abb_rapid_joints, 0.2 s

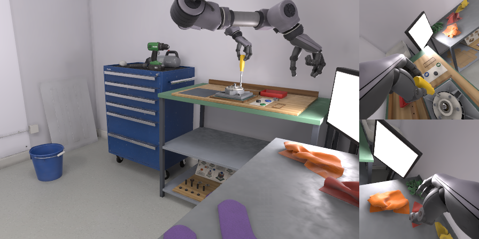R joints -21 28 114 11 -56 26, 380 -400 1120, 0 0 -100, 98 -18 0, 53, tips 15 13 124, 24 81 125, 5 81 126, -11 40 66, -27 38 59. L joints 3 33 92 61 -71 -49, 454 384 1108, -3 -2 -100, -68 74 0, 21, tips 14 -25 124, 22 -61 126, 5 -62 125, -12 -43 55, -28 -40 51. Torso joints 795. Base. Camera -215 -1330 1243, 15 95 -29, 99 -15 1
T_ROB_R: MoveAbsJ [-21.4,28.0,114.5,10.7,-56.4,25.9], vmax, fine, tool0;
T_ROB_R: g_MoveTo 52.6;
T_ROB_R: Set_thumb [14.8,13.2,124.3];
T_ROB_R: Set_index [23.6,80.7,125.3];
T_ROB_R: Set_middle [5.0,80.9,125.7];
T_ROB_R: Set_ring [-11.3,39.7,66.0];
T_ROB_R: Set_little [-27.1,37.8,59.1];
T_ROB_L: MoveAbsJ [3.1,32.8,92.3,61.3,-71.1,-49.1], vmax, fine, tool0;
T_ROB_L: g_MoveTo 21.0;
T_ROB_L: Set_thumb [14.5,-25.4,124.1];
T_ROB_L: Set_index [21.7,-61.1,125.6];
T_ROB_L: Set_middle [5.0,-61.6,124.5];
T_ROB_L: Set_ring [-11.8,-42.7,55.2];
T_ROB_L: Set_little [-27.7,-40.0,50.9];
Set_torso [795.3];
Set_base [0.0,0.0,0.0];

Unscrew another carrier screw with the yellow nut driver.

T_ROB_R: MoveAbsJ [-21.4,28.1,114.4,10.8,-56.4,25.9], vmax, fine, tool0;
T_ROB_R: g_MoveTo 52.9;
T_ROB_R: Set_thumb [15.4,12.5,124.1];
T_ROB_R: Set_index [23.8,81.2,125.3];
T_ROB_R: Set_middle [5.0,80.7,125.7];
T_ROB_R: Set_ring [-11.4,39.7,66.1];
T_ROB_R: Set_little [-27.1,37.8,59.2];
T_ROB_L: MoveAbsJ [16.0,29.8,77.8,66.1,-92.7,-80.4], vmax, fine, tool0;
T_ROB_L: g_MoveTo 6.0;
T_ROB_L: Set_thumb [21.4,-63.4,108.1];
T_ROB_L: Set_index [19.7,-41.5,116.9];
T_ROB_L: Set_middle [5.0,-40.9,112.8];
T_ROB_L: Set_ring [-11.6,-42.5,55.5];
T_ROB_L: Set_little [-27.4,-39.5,51.1];
